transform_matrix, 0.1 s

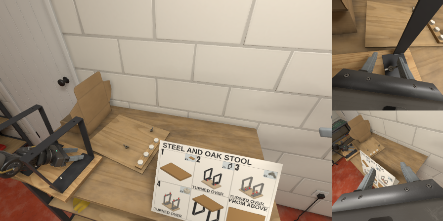R 483 -318 470, 58 58 -57, 71 -70 0, 70. L 567 549 59, 68 -41 -62, -52 -86 0, 56. Base. Camera 137 16 726, 78 14 -60, 18 -98 0
right matrix: 0.403 0.710 0.578 0.483 0.408 -0.704 0.581 -0.318 0.819 0.001 -0.573 0.470; gripper: 0.070
left matrix: 0.527 -0.516 0.675 0.567 -0.318 -0.856 -0.406 0.549 0.788 -0.001 -0.615 0.059; gripper: 0.056
base: 0.000 0.000 0.000

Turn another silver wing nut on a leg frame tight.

right matrix: 0.402 0.710 0.578 0.482 0.408 -0.705 0.581 -0.318 0.820 0.002 -0.573 0.471
left matrix: 0.528 -0.518 0.673 0.542 -0.319 -0.855 -0.409 0.564 0.787 0.001 -0.617 0.058
base: 0.000 0.000 0.001
